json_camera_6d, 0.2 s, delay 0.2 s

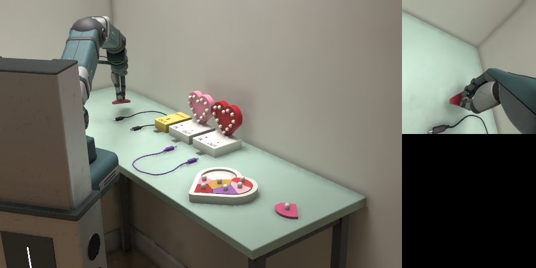R -295 -138 2238, 5 97 24, 3 -24 97, 6, tips 15 36 125, 24 56 126, 7 59 126. Base. Camera 775, -3 -93 -38
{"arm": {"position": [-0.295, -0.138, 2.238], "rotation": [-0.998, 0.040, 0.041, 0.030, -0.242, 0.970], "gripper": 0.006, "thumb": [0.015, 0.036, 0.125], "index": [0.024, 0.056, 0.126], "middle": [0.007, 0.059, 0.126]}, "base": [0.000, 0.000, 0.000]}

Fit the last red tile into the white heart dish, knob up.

{"arm": {"position": [-0.251, -0.132, 2.154], "rotation": [-0.983, 0.172, -0.067, -0.087, -0.112, 0.990], "gripper": 0.000, "thumb": [0.016, 0.042, 0.123], "index": [0.023, 0.054, 0.125], "middle": [0.006, 0.056, 0.125]}, "base": [0.000, 0.000, 0.000]}
